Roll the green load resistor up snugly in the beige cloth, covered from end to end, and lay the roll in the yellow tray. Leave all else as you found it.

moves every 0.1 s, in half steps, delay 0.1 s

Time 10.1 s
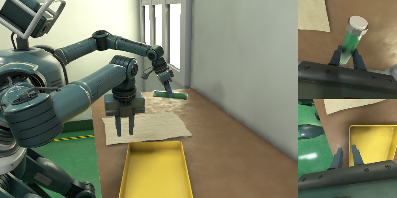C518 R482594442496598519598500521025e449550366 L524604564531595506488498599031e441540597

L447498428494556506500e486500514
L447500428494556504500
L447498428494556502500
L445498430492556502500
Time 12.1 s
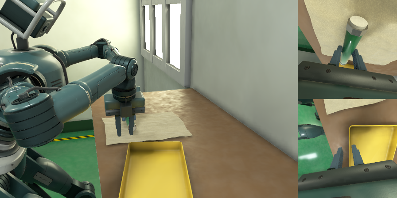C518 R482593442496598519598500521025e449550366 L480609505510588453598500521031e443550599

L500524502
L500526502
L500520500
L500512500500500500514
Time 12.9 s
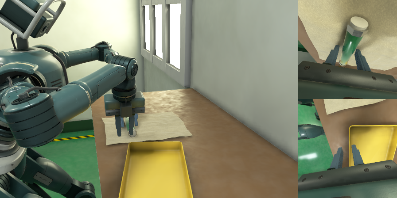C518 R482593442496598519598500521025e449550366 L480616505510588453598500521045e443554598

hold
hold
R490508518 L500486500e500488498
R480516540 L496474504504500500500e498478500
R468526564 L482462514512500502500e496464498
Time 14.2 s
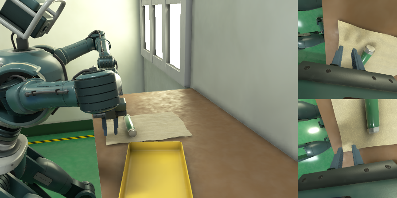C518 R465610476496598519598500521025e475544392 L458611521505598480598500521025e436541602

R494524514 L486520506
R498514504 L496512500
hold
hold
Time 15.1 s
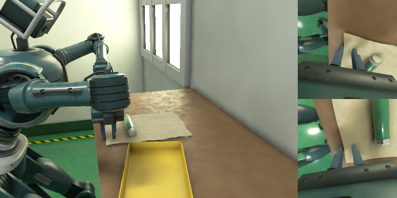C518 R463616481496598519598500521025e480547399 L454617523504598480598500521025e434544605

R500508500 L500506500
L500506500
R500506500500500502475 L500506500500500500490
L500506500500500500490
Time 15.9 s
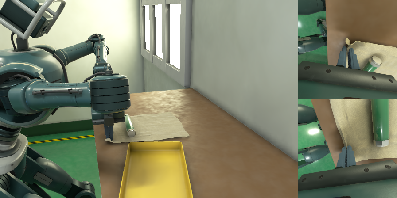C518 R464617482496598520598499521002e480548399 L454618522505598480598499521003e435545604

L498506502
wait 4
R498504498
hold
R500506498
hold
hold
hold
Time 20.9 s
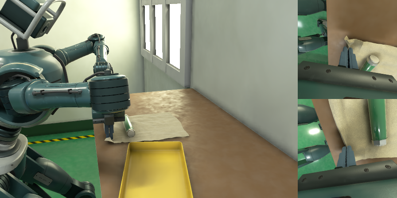C518 R464614481495598519598501521002e479547398 L455615523504598480598500521002e434543605

R530458506496500512500 L528456508498500514500
R534460506496500514500 L532460506496500516500
R538466508496500516500 L540466508496500518500
R542472510498500518500 L544472508498500518500
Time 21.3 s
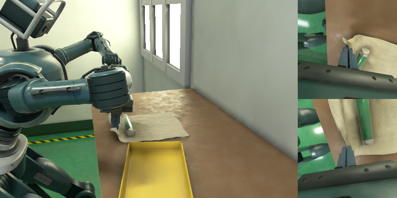C518 R471605483485597517597511521002e479545399 L462606524493597478597512521002e434542604

R546484510498500518500 L546482510496500516500
R548494510496500516500e512502526 L548492510496500516500e520504484
R546506510496500516500 L548506510498500516500e526506478
R544516510496500516500 L546516508498500516500
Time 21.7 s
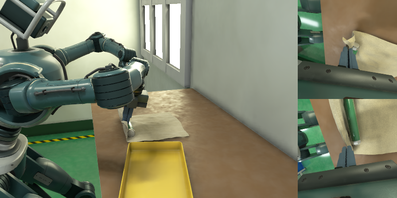C518 R480602485474595515595523521002e481545403 L471602526482595475595523521002e438543601

R538530508496500516500 L538530508496500516500
R530538506496500514500 L530538506496500514500
R520534504498500512500 L520536504498500512500
R512526502498500508513 L510526502500500508512
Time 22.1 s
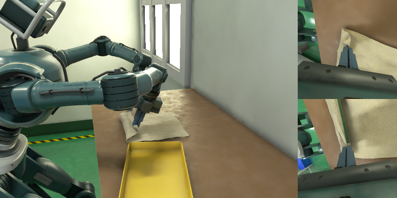C518 R488607487462592512592535520002e484550410 L479608528471592473592535520002e444548597

R504514502 L504514502500500504500
hold
hold
hold
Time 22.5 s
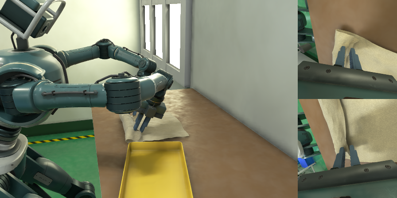C518 R490611487459590511590539520015e485553412 L481612528467590473590539519014e445550595

hold
hold
R506490498 L504490502
R510478498500502500540 L508478508
R510470504500512492540 L510466526502500496500
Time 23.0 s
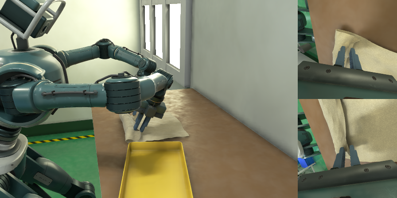C518 R491609487459590511590539519015e485552411 L481610529467590473590539519014e445549595

R506468512498524482540 L510456544506500492540e478468518
R500472518498536472540 L504450564510502486540e464460528
R494480520498548464540 L499452580514502482540
R492484522498554460540 L493458590516502482540
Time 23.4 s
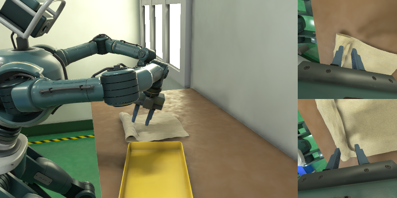C518 R491603490477596517597523499050e483544408 L483601540474594478593530521033e438542602

R492482522498556458534 L489464594514502482540
R492486520500556460500 L485470596514502482540
R490490520504556460500e490444532 L483472598516502482540e430488541
R490500522514554460500 L483472594516502482540e430490535
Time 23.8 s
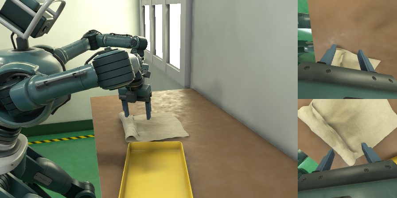C518 R490600494516597519591493458086e480532411 L480593561488599489596514522069e423540611

R488506524524550462500 L483474588514502482537
R488510524532548462500 L487480568512502486500
R488512524536546462500 L492488546508502492500
R488512524538544462500 L498494522
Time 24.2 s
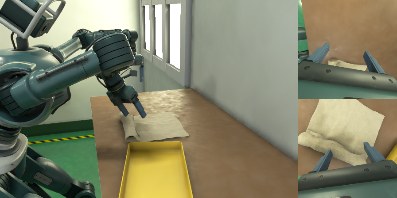C518 R487601499547585523568481430088e481528419 L477588577499600498598502522101e413540616

R488510524540544462500
R486508524540544462500
R486506522536540466500e497536622
R486506518528530474500e483514608
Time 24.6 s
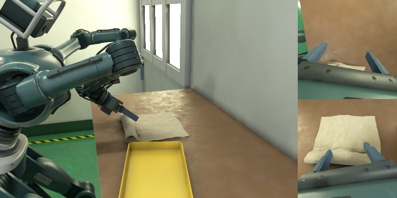C518 R484603504576560524537490408088e485536440 L477587580500600500598500521110e411541616

R490504514518518482500e479498578
R496502506e486496540
R498502502502502498500
hold
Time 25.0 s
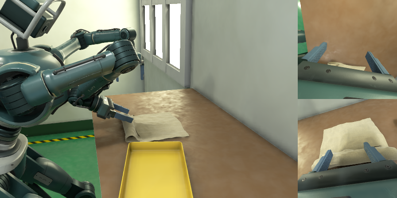C518 R482604507587545519522500402088e481537457 L477587580500600500598500521110e411541616

hold
hold
R502504500
R506508500
R506510500
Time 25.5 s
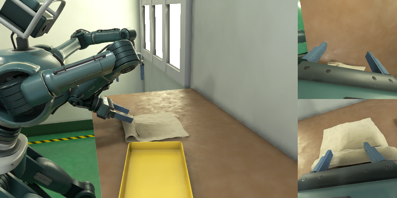C518 R482604507587545519522500402088e481537457 L477587580500600500598500521110e411541616

R504508502
R500508502
R498510500
R498510498
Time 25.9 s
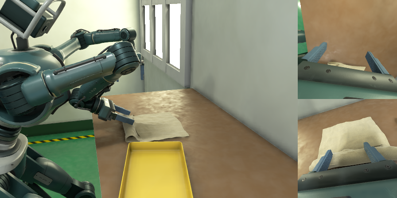C518 R483607507587545519522500402088e482539458 L477587580500600500598500521110e411541616

R496508498
R494510498
R500500500
hold
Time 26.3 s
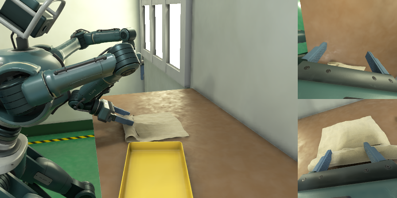C518 R482607507588544519522500402088e482540458 L477587580500600500598500521110e411541616

hold
hold
hold
hold
R504506500
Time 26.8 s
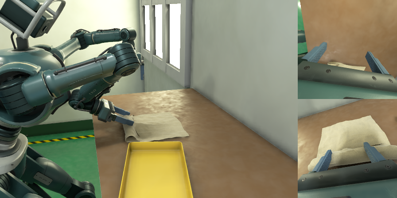C518 R482607507587545519522500402088e482539458 L477587580500600500598500521110e411541616

R514514502
R536520508
R556524512
R566526515
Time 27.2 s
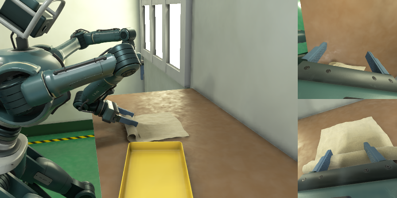C518 R488609508588544519521500402088e482540457 L477587580500600500598500521110e411541616

R568528515e504504484
R568528515
R564530512500500504500
R550524510
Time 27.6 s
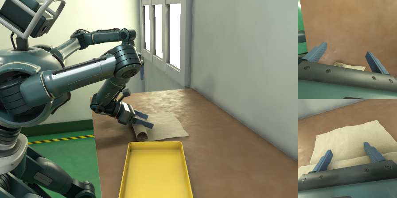C518 R505613512587545519521500402088e484540451 L477587580500600500598500521110e411541616

R536518508
R524506506
R514494502
R504480500
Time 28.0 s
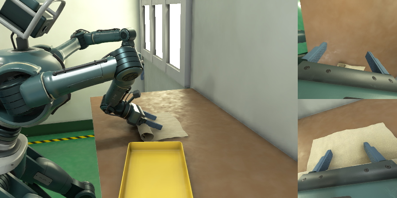C518 R510614513587546519521500402088e484541449 L477587580500600500598500521110e411541616

R494470498e494474498
R468466494
R444462490
R430462483
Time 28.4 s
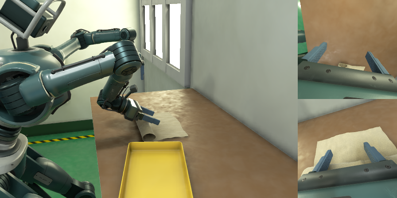C518 R506608512587546519522500402088e483537449 L477587580500600500598500521110e411541616

R428464483e488476514
R446476488
R468486494
R486496496
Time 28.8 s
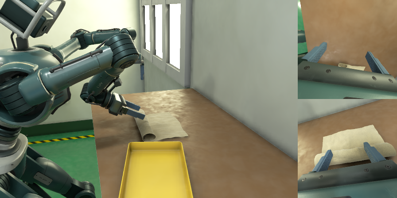C518 R492601509587546519522500402088e481532451 L477587580500600500598500521110e411541616

hold
hold
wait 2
R518518504
R532534508
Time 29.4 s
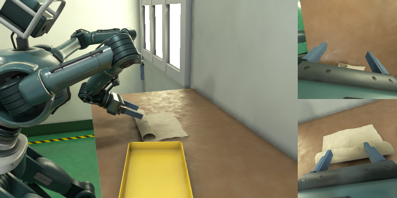C518 R491601509587546519521500402088e481532451 L477587580500600500598500521110e411541616

R526534506
R508526502
R506518502
R514518504
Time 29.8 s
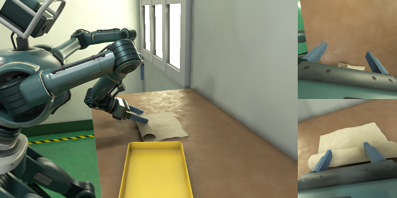C518 R496607510587545519521500402088e483536452 L477587580500600500598500521110e411541616

R538524508e502508496
R556532512e504510492
R564534512e506514490
R566534513
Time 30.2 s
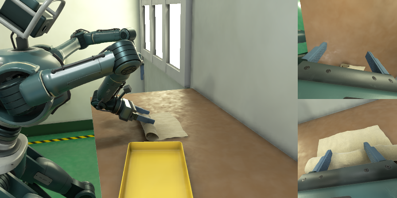C518 R504609512588543519521501402088e483537451 L477587580500600500598500521110e411541616

R564534513
R560536512
R548530510e504520502
R534526508e502512504
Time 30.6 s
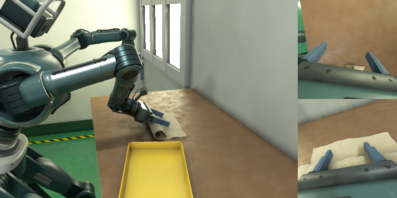C518 R520613515587545519521500402088e485541449 L477587580500600500598500521110e411541616

R520512504e500506504
R510500502e500500500
R504486500e498490498
R494472498e496480496
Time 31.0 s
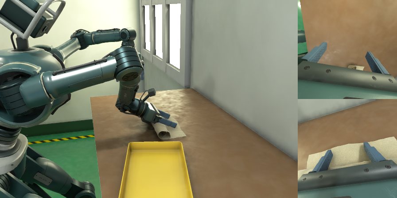C518 R525614516587546519521500402088e485541449 L477587580500600500598500521110e411541616

R468464494e494472494
R444462488e492470494
R428462483e490468498
R428464485e488470502
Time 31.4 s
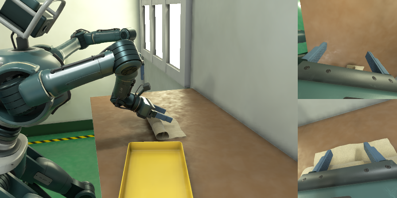C518 R518607515587546519521500402088e483535447 L477587580500600500598500521110e411541616

R446474488e490478504
R466486492
R486494496
R496500500
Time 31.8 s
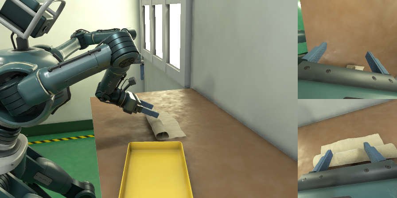C518 R506601512587546519521500402088e481530447 L477587580500600500598500521110e411541616

hold
hold
R516518504
R530534508
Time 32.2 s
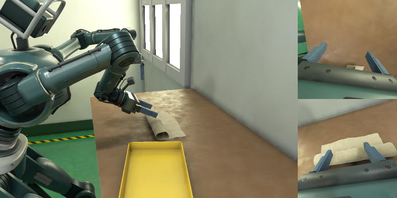C518 R506601512587545519521500402088e481530447 L477587580500600500598500521110e411541616

R524536506
R508526502
R506516500
R516514502
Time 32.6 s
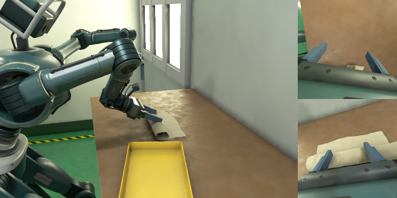C518 R510608513587545519521500402088e483536449 L477587580500600500598500521110e411541616

R536518506e502510502
R556524510e504514500
R566526515e506522500
R568530515e506524504
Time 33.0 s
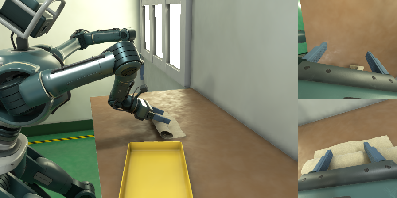C518 R520610515588544519521500402088e484537449 L477587580500600500598500521110e411541616

R566530515e506526504
R560530512e504526510
R548526510
R536522508
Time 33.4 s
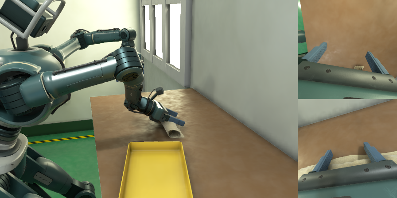C518 R534613518587545519521500402088e485541449 L477587580500600500598500521110e411541616

R522508506
R512496502
R504484502
R494470500
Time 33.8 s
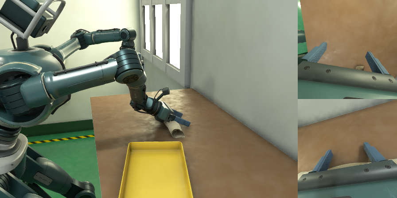C518 R538614519587546519521500402088e485543450 L477587580500600500598500521110e411541616

R468464494
R444462486e492460488
R430462483e488456492
R428464485
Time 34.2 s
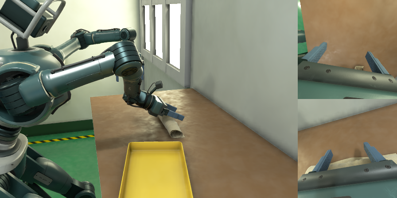C518 R530606517587546519521500402088e484537447 L477587580500600500598500521110e411541616

R446476488
R468486492
R484496496
hold
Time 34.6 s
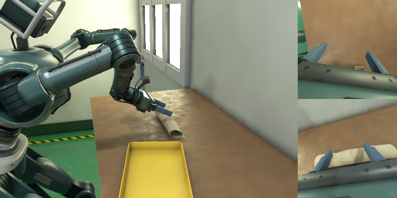C518 R519601515587546519521500402088e482531446 L477587580500600500598500521110e411541616

R500500500
hold
R502502500
R514518502
R524534506
R518536504e506524512
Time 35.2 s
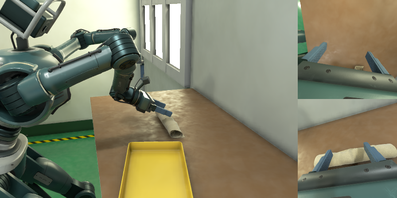C518 R521604515587546519521500402088e483534446 L477587580500600500598500521110e411541616

R506528502e502514512
R508516502
R516516504
R536520508
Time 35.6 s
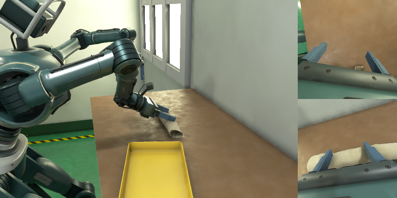C518 R524607516587545519521500402088e483536448 L477587580500600500598500521110e411541616

R556526512
R566530515e506528510
R564530514e504528514
R552530512e504528512
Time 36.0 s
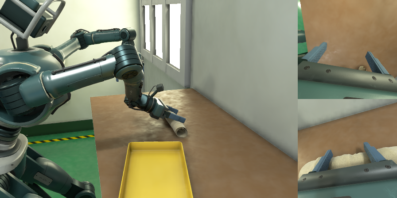C518 R537610519588544519521499402088e484541450 L477587580500600500598500521110e411541616

R536526508e502522512
R516520504e502516506
R502514502
hold
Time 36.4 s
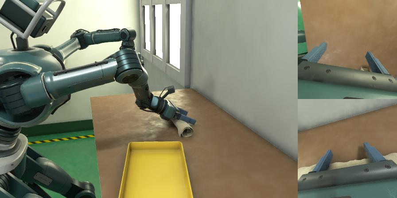C518 R544612520587545519521500402088e485544451 L477587580500600500598500521110e411541616

hold
R496502500
R494492500496498502490
R490476500488490506490
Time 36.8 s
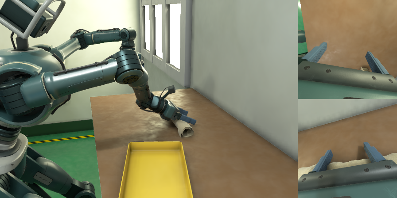C518 R544612520587546519521500402088e485543450 L477587580500600500598500521110e411541616

R488464498478480510490
R486466498466470516494e494458468
R484474498458462522500e498472460
R484480496456458526500e496474474
